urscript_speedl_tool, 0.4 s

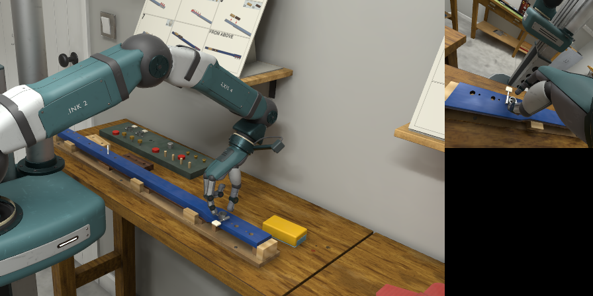R 31 598 1054, 7 98 -18, -89 -2 -46, 14, tips 15 27 125, 15 68 126, 7 44 72. Base. Camera 1547, 2 39 92, 100 -5 0

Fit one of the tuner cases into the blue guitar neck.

speedl(in_tool([0.001, 0.000, -0.003, 0.00, 0.00, 0.00]), a=5)
rq_move(242)
set_thumb([0.000, 0.015, 0.000])
set_index([0.000, -0.016, 0.000])
set_middle([0.000, 0.000, 0.004])
set_base([0.000, 0.000, 0.000])
